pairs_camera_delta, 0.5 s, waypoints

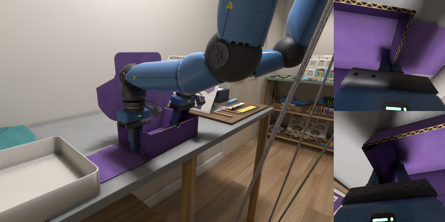R 49 53 820, -12 91 39, -68 20 -70, 36. L -101 113 669, -1 96 28, -70 19 -68, 7. Base. Camera 311, 0 -96 -28

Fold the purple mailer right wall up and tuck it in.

R: position x=+5 y=-3 z=+10 rotation rx=+10.8 ry=-3.4 rz=+11.0 grip=-24 | L: position x=+1 y=+7 z=+1 rotation rx=+0.1 ry=+0.0 rz=-0.3 grip=-6 | base forward=+0 left=+0 turn_left=+0.0
